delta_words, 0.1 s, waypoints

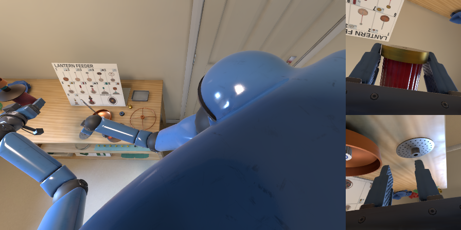R -526 666 292, -65 74 19, -27 0 -96, 36. L -681 456 330, -38 38 84, -91 0 -42, 65. Base. Camera 1584, 0 86 51, 100 0 0

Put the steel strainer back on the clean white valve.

R left 31 down 11 near 16 ccw 3 tipleft 1 L right 1 tipaway 0 close 11 B499500500
